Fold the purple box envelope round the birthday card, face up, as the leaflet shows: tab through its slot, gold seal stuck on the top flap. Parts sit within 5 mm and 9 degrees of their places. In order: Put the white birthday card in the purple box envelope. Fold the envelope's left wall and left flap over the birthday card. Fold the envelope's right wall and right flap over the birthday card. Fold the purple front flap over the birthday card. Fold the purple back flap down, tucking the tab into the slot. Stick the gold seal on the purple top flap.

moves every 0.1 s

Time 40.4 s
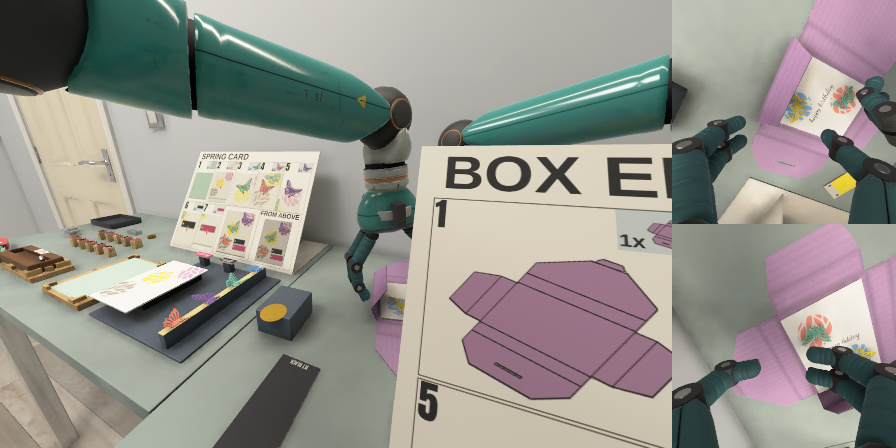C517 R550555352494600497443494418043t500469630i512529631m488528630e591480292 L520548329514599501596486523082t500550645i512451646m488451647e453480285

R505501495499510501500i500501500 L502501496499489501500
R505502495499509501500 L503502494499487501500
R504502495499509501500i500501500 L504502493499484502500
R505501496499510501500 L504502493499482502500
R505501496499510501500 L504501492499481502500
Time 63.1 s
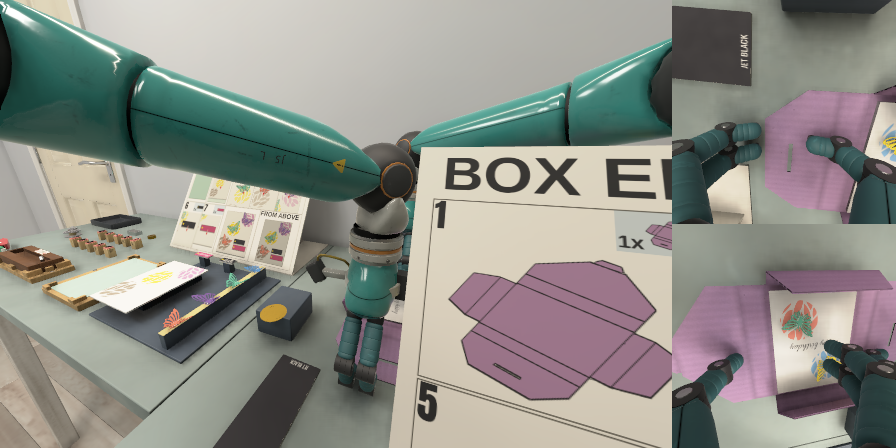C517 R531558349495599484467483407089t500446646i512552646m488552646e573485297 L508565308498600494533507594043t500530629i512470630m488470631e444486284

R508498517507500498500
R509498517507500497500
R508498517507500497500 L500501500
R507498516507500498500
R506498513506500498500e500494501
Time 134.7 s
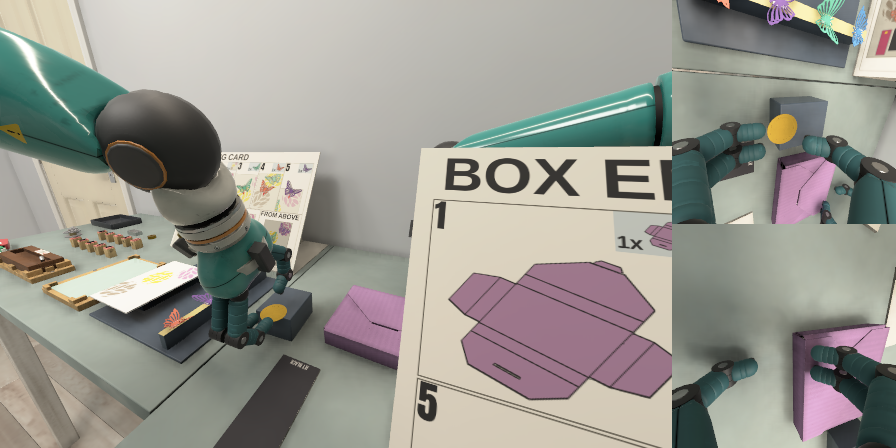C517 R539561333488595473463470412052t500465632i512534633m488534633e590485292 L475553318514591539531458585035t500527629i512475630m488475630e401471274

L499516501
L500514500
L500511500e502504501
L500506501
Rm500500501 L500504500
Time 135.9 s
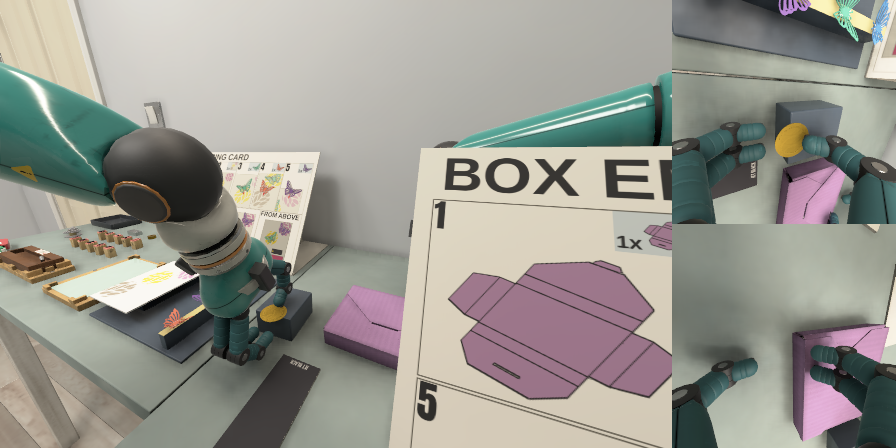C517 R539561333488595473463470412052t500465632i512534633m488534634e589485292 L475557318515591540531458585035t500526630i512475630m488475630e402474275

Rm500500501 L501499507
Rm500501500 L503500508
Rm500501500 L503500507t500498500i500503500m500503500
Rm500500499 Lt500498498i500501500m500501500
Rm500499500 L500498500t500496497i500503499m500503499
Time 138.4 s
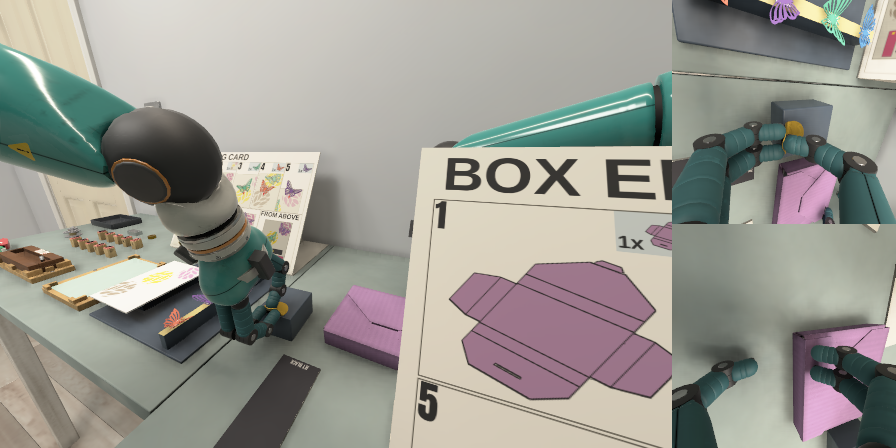C517 R539561333488595473463470412052t500465632i512534633m488534633e590485292 L475553319515591540531458585000t500508628i512494630m488495631e401472274

L502490504m500506496
Ri500499501 L501490503i500504499m500504498
L500488503t500496498i500502499e501490501
L501488502t500497498e500489500
Rm500500501 L501490501t500498499i500501499m500503498e500492500
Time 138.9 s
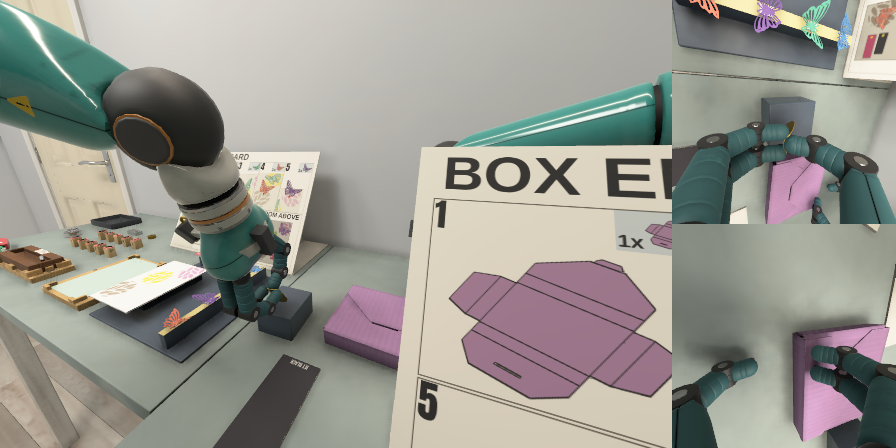C517 R539561333488595473463470412052t500465632i512534633m488534633e590485292 L476547320515591540531458585000t500508629i512496630m488496631e402468275

L500492501
L499496500
hold
hold
hold
L506500501
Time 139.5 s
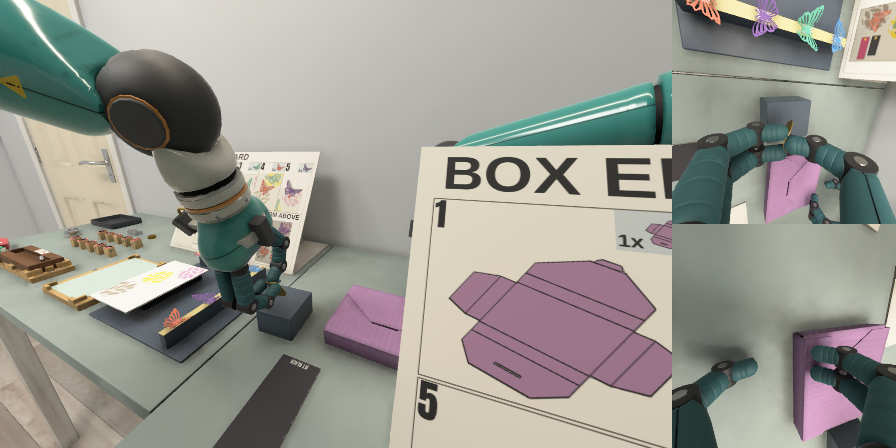C517 R539561333488595473463470412052t500465632i512534633m488534633e590485292 L475545320514591540531458585000t500508629i512496630m488496631e401466274

L512500502
L521498505
L529498506500501500500
L534498506
L534499506501501500500e531501512
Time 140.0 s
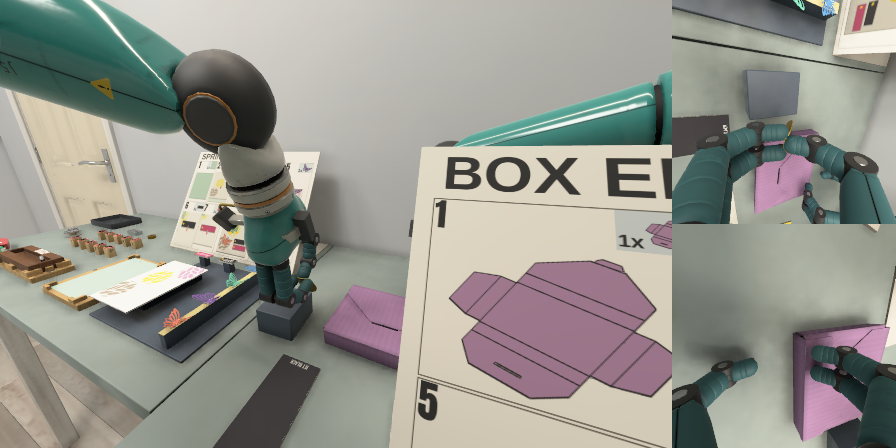C517 R539561333488595473463470412052t500465632i512534633m488534633e590485292 L486545322515591539532458585000t500508629i512496630m488496631e412468280

L534500506501501500500
L535502507500501500500
L536505507500502500500
L536506507
L533506506500501500500
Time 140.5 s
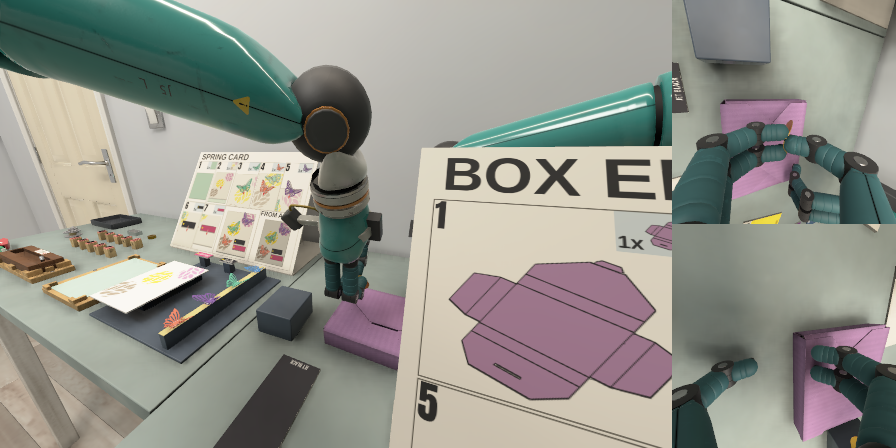C517 R539561333488595473463470412052t500465632i512534633m488534633e590485292 L508546326516591539534458584000t500508629i512496630m488496631e430471285

L530506505500501500500
Ri500498502 L524505504e524503502
L518504503
L512502503
L508501502501501500500
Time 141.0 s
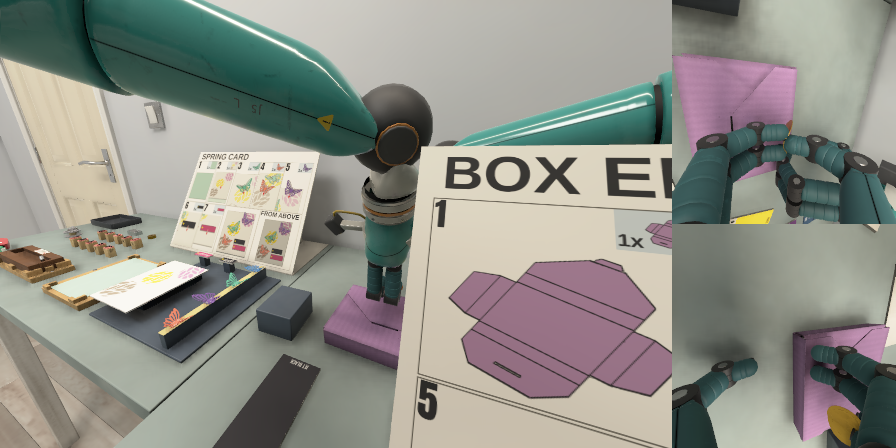C517 R539561333488595473463470412052t500465632i512534633m488534633e590484292 L519548328516591539535458584000t500508629i512496630m488496631e442473286

L504501501
Ri500498501
hold
hold
L500503500
L500506499
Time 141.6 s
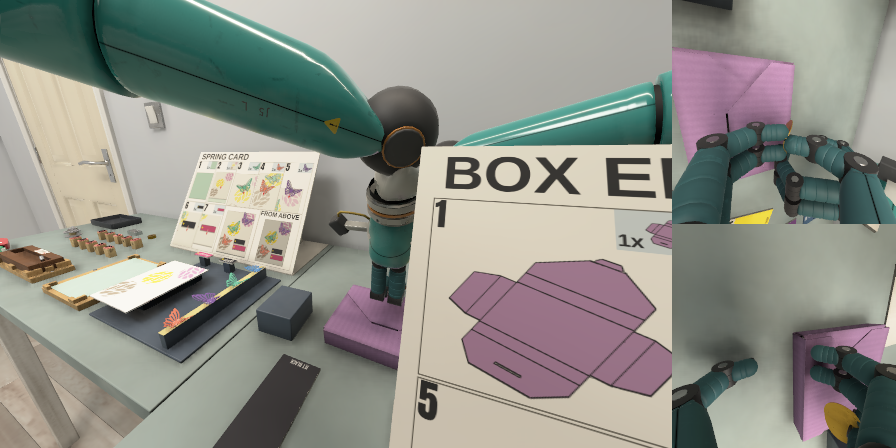C517 R539561333488595473463470412052t500465632i512534633m488534634e590484292 L521549328516590539535457583000t500508629i512496630m488496631e443474286

L499508498499500500500
Rm500501500 L499509497
L498508496498500500500
L498507495497500501500
L497506495497500502500
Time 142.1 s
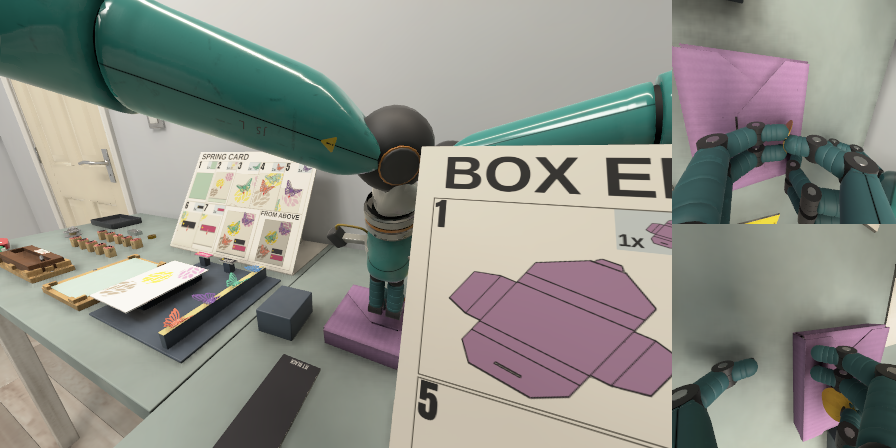C517 R539561333488595473463470412052t500465632i512534633m488534633e590484292 L520553326516592537536460584000t500508629i512496630m488496631e443476286

L497505494496500502500
L498505495494500502500
L498505495493500503500
L498506495492500504500
Rm500499500 L499505496492500504500
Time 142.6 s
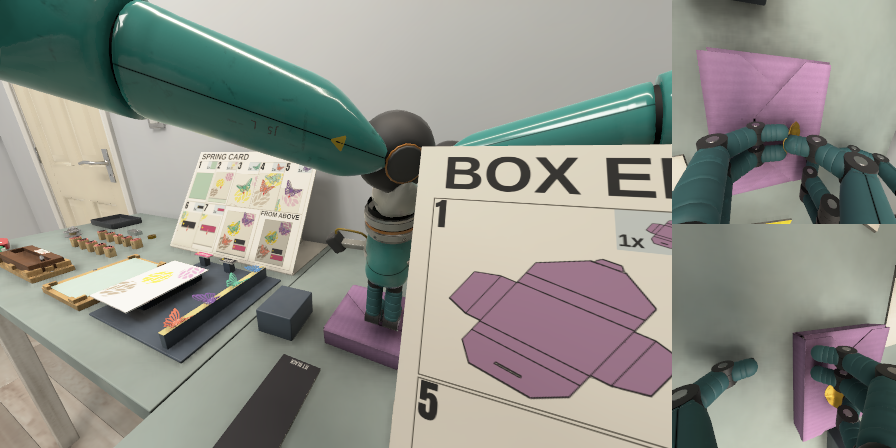C517 R539561333488595473463470412052t500465632i512534633m488534633e590484292 L518556323511596526537472588000t500508629i512496630m488496631e445477286

L499504498494500503500
L499503499496500502500
hold
L501501500499500500500
hold
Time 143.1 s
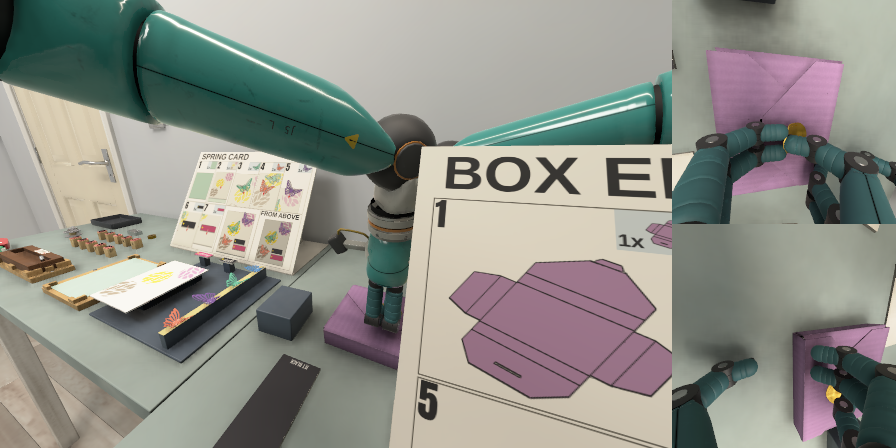C517 R539561333488595473463470412052t500465632i512534633m488534633e590484292 L518557322508598519538479590000t500508629i512496630m488496630e447478286

L500500501
Li500502499m500504497
hold
hold
Ri500499501 L500502501496500502500
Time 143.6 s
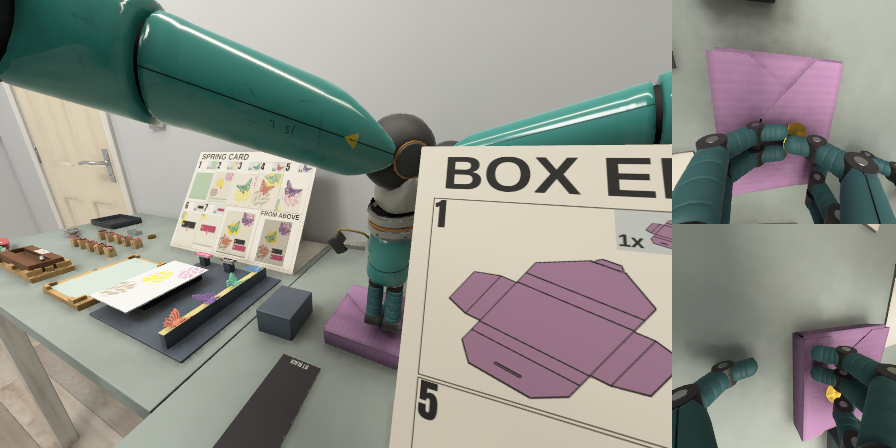C517 R539561333488595473463470412052t500465632i512534633m488534633e590485292 L518557322508598519538479590000t500508629i512496630m488496630e447478286

L500504501493500503500i500503499
L501504501493500503500t500497499
L501504501494500503500
L501504501496500502500
L500504500
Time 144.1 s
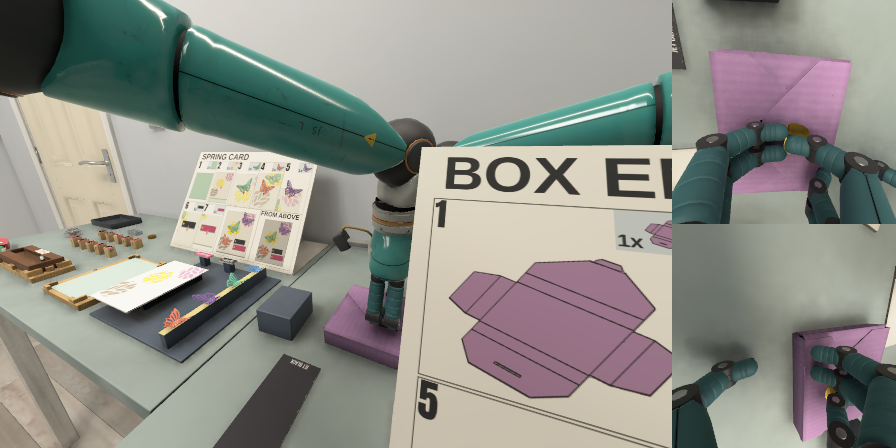C517 R539561333488596473463470412052t500465632i512534633m488534633e590485292 L518558322503600508539491592000t500509629i512496630m488496630e452480285

hold
hold
hold
L500504500499500500500t500498499i500502499m500502499
L500505501498500501500t500499500i500501500m500501500
Ri500499502 L500505500498499501500t500502500i500498500m500498500
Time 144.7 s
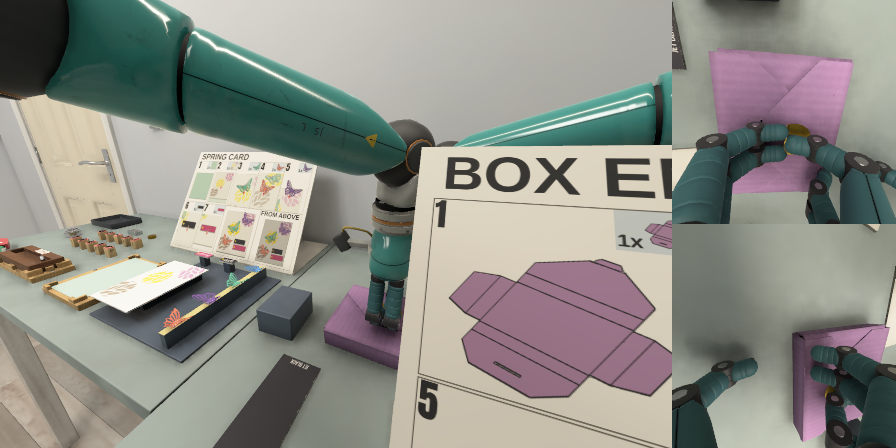C517 R539561333488596473463470412052t500465632i512534633m488534633e590485292 L518559322503600507539492592000t500509629i512496630m488496630e453480285

L500504500498500501500t500503500i500497500m500497500
L500504500497500501500t500505500i500495500m500495500
Lt500510502i500488501m500488501
L500503499498500501500t500520503i500481502m500478502
Rm500499501 L499503498498500502500t500525502i500473501m500477501
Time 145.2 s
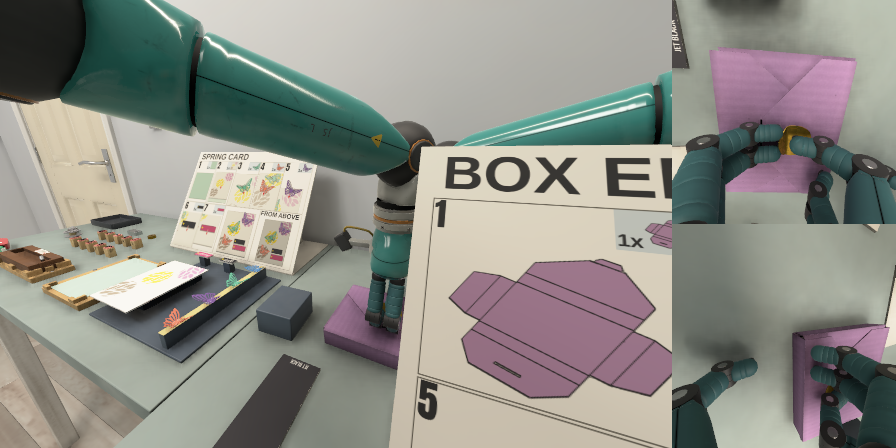C517 R539561333488595473463470412052t500465632i512534633m488534633e590485292 L518559322502600504539496592007t500514627i512491629m488490629e455481285

Ri500499502 L498503497497500502500t500523500i500473500m500476500
Lt500520501i500476499m500481500
L499503499498500501500t500510504i500492500m500492501
L499502500498500501500t500496506i500509500m500508500
Ri500498501 L499503499498500501500t500485503i500519498m500518498
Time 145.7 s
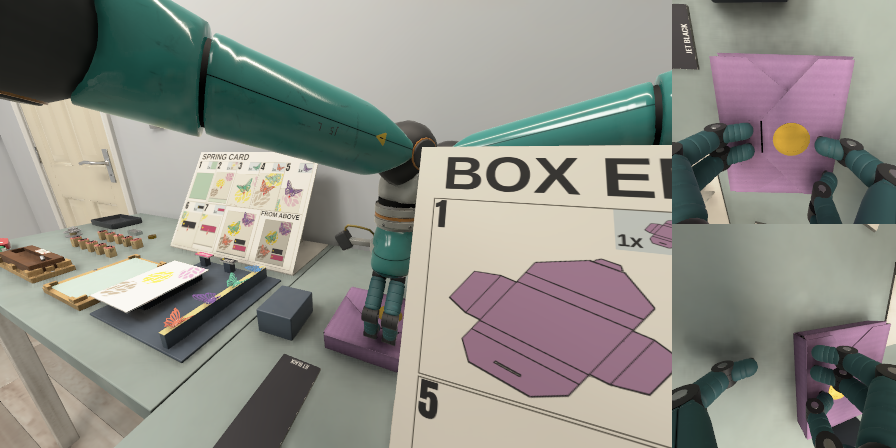C517 R539561333488595473463470412053t500465632i512535634m488534634e590485292 L518559320500600500539500592058t500538628i512463629m488464629e456481285

Ri500497501 L499504498497500502500t500479498i500521495m500520495
Rm500499500 L498505496496500502500i500514496m500514496
Lt500501500i500493503m500494503
Ri500495500 L496504496498500501500
Rm500497499 L496503496t500507501
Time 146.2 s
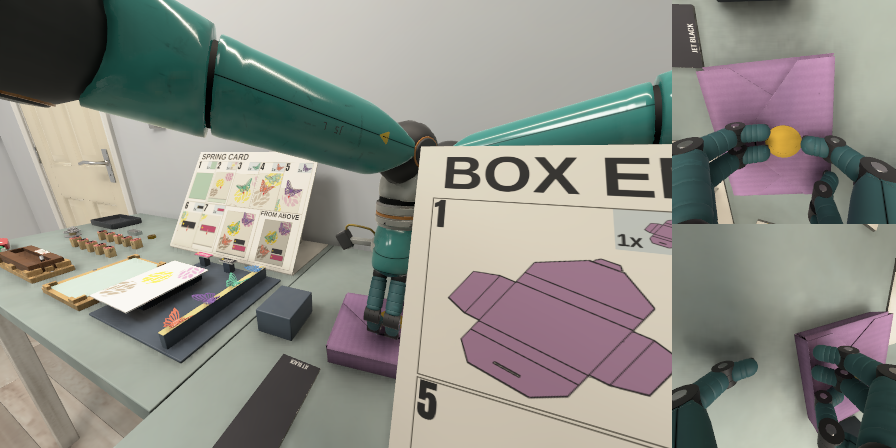C517 R539561333488595472463470412054t500465632i512536634m488535634e590485292 L517559319499600496539504592032t500526628i512476629m488477629e457481284

L497503498t500506501
Ri500494500 L497504498t500504502
Lm500499500
Rm500498500
Ri500493499
hold
Ri500493499 Lt500500502
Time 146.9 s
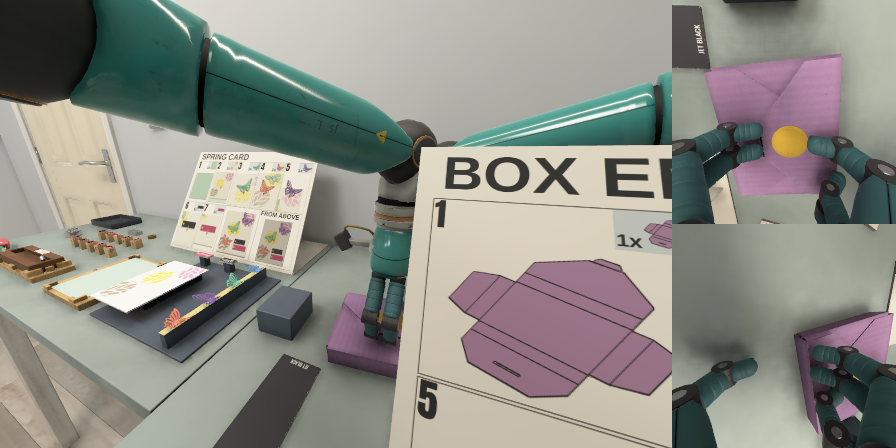C517 R539561333488595473463470412052t500465632i512535633m488534633e590485292 L517558318499600496539504592042t500531629i512472630m488472630e456481285

Ri500493499
L498503500i500504500m500503500
L498500500t500496500i500502500
Ri500494500 L499496500500499501500t500491497i500506498m500506498
Rm500499501 L501495501503499500500t500486495i500508497m500508497
L505495502506500497500t500488496i500508497m500508497
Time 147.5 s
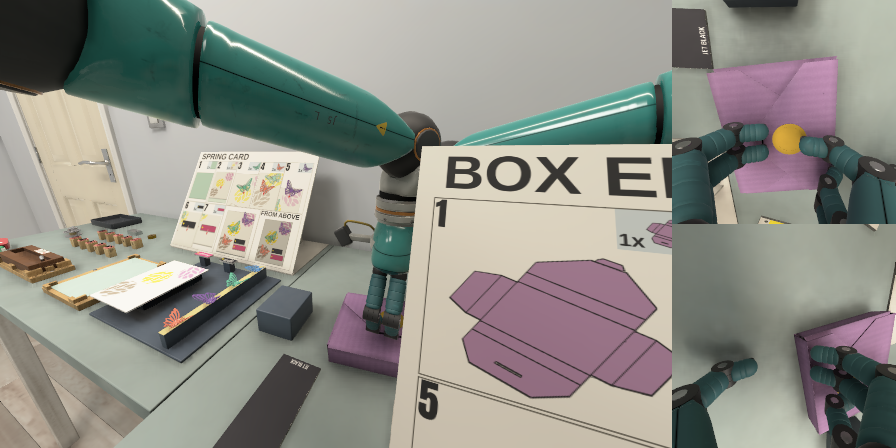C517 R539561333488595473463470412052t500465632i512534633m488534633e590485292 L517556318499600499539501592024t500521626i512479628m488479628e455480285

Ri500494501 L506498506507500497500i500505499
L505501510506500497500t500507504i500495503m500495503
L504506508
Ri500495501 L502509505
L502508502501500500500t500503501
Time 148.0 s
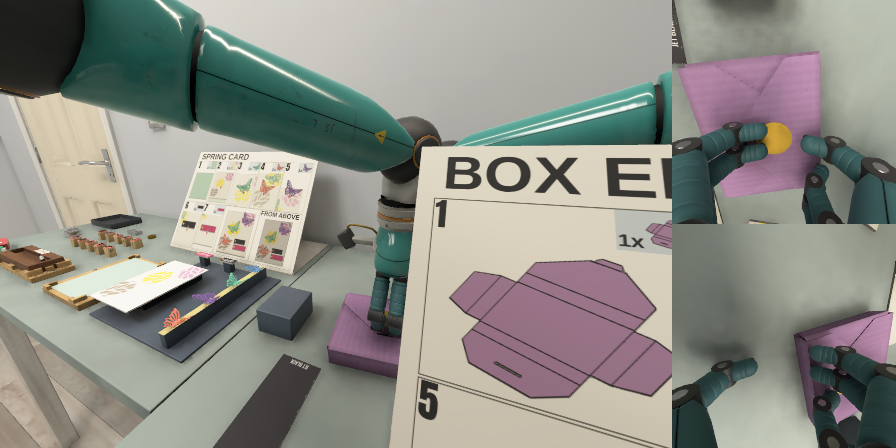C517 R539561333488595473463470412051t500465632i512533633m488534633e590485292 L519558322503600506539493592032t500525630i512476630m488476630e455480285

Ri500496500 L501505501m500499500
Ri500496500 L501505501500500500500
Lm500499501
Rm500500501
Ri500497501
Lm500498502
Ri500498501m500501501 Li500499502
hold
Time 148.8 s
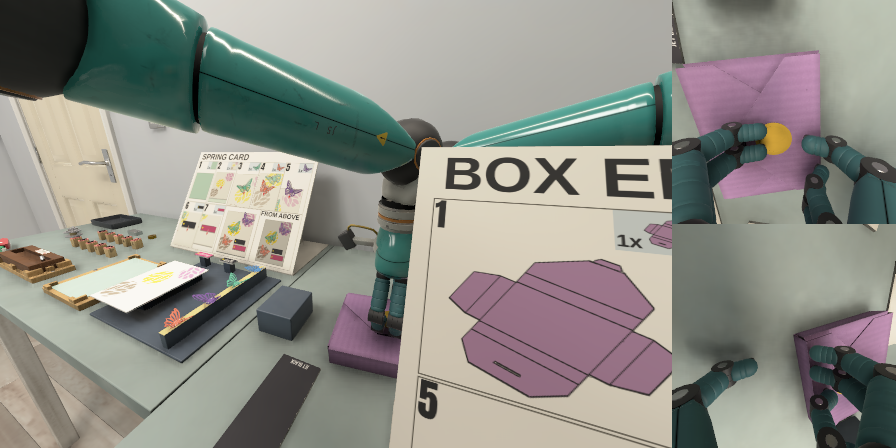C517 R539561333488595473463470412051t500465632i512533633m488533633e590485292 L519558322502600506539493592033t500526630i512476630m488476629e455480285

R501501500m500501500 L500500501
R502495500t500498503i500502507m500505506 L500495501t500504500i500494502m500493503
R502485500t500494510i500509514m500511513 L499487500t500509504i500483509m500482509
R503476499t500492511i500510512m500508511 L497479500t500512509i500483511m500482511
R508474496i500506505 L491478499t500511510i500489509m500490509
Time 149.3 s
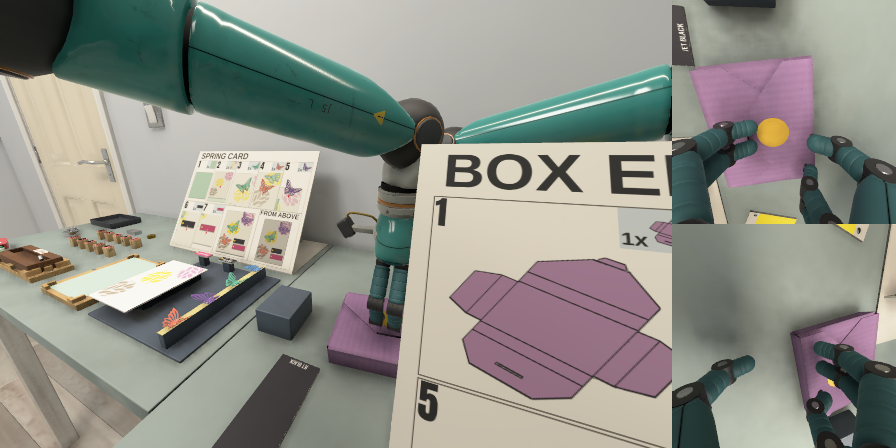C517 R540554333489596474463471412066t500459641i512541645m488544644e592481292 L519552322503600507539493592055t500534634i512462638m488461638e453477285

R514475494i500502500 L485480500i500497504m500498504
R519474494t500499501m500499500 L479480501i500501501m500502501
R522473494e519481491 L474479501t500503502
R521475494 L471479501t500500499
R518479494 L472480501t500501499
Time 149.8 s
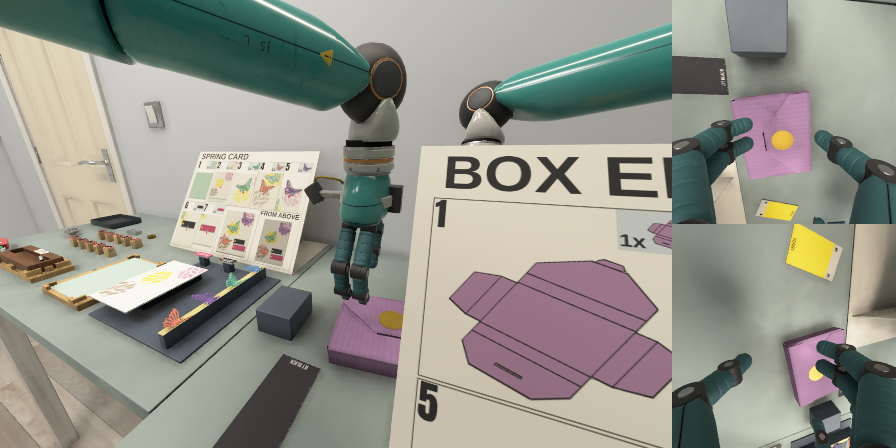C517 R550540330489596474462472412070t500456644i512543645m488543646e602472287 L507540322503600507539492592065t500542642i512459642m488459642e440469286

R512487495 L476483500
R507492498 L480485500
L486490501
R501499500 L492495501
L496499500
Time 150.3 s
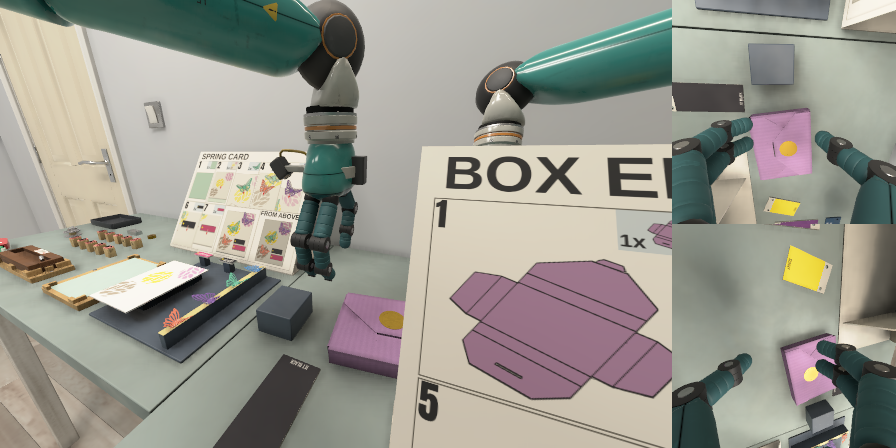C517 R554535328489596473463471412070t500456644i512543645m488543646e605470285 L497533322503600507539492592065t500542641i512459642m488459642e430464285

hold
L500500500
hold
hold
hold
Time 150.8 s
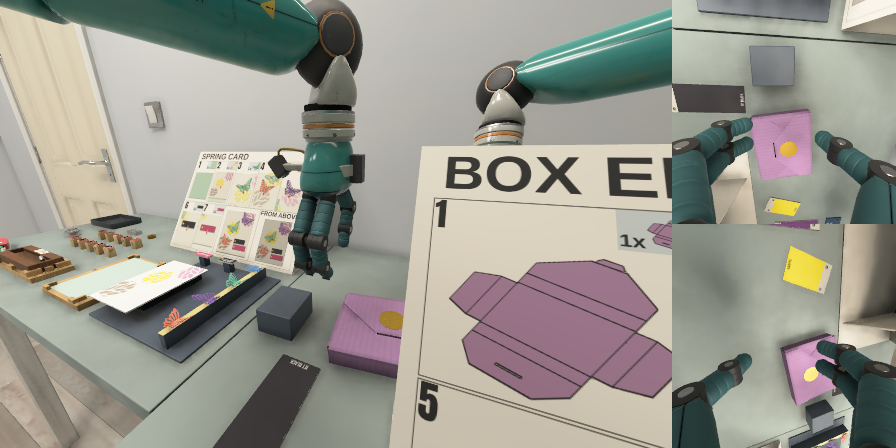C517 R554535328489596473463471412070t500456644i512543645m488543646e605470285 L497533322503600507539493592065t500542641i512459642m488459642e430464285

hold
hold
hold
hold
hold
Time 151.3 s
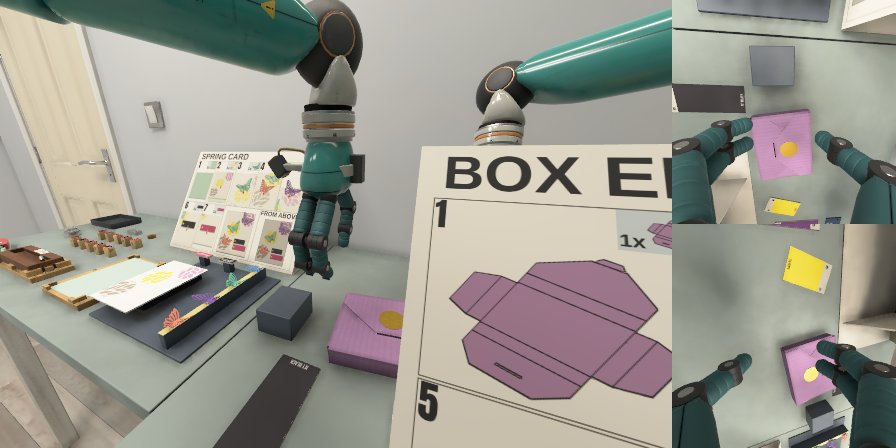C517 R554535328489596473463471412070t500456644i512543645m488543646e605470285 L497533322503600507539493592065t500542641i512459642m488459642e430464285

done
